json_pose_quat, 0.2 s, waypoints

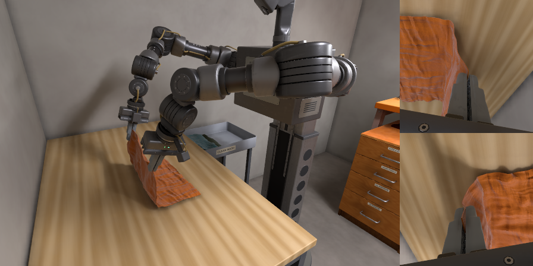R 648 -189 943, 29 3 -96, -96 0 -29, 2. L 648 115 966, 27 -37 -89, 96 -1 30, 2. Base. Camera 805 686 1320, -45 -80 -39, -87 49 0
{"right": {"position": [0.648, -0.189, 0.943], "rotation": [0.117, -0.701, 0.697, -0.093], "gripper": 0.002}, "left": {"position": [0.648, 0.115, 0.966], "rotation": [0.235, 0.710, 0.663, -0.029], "gripper": 0.002}, "base": [0.000, 0.000, 0.000]}

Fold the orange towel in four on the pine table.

{"right": {"position": [0.622, -0.189, 0.926], "rotation": [0.151, -0.698, 0.688, -0.131], "gripper": 0.001}, "left": {"position": [0.609, 0.117, 0.949], "rotation": [0.268, 0.709, 0.652, 0.012], "gripper": 0.000}}
